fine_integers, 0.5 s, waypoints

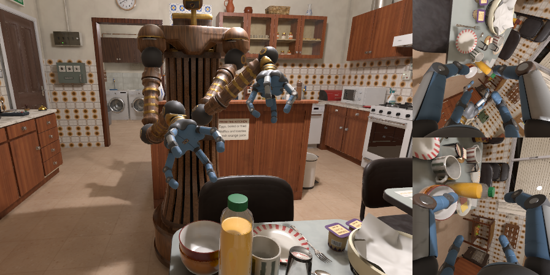R 917 -62 987, 89 22 -40, 44 -63 64, 143, tips 0 -82 179, 81 0 179, 0 81 179, -82 0 179. L 723 225 1108, 68 -17 -71, 44 87 21, 80, tips 0 50 178, 50 0 179, 0 -50 179, -50 0 179. Camera 1525 -112 1222, -96 12 -25, 12 99 1
91740,-6161,98666,21105,11723,15147,14308,0,-8168,17888,8131,5,17897,29,8100,17900,-8171,-25,17880,72271,22451,110767,6410,22693,265,7989,0,4980,17833,4956,-28,17853,3,-4969,17858,-4984,16,17869

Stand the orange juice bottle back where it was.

done
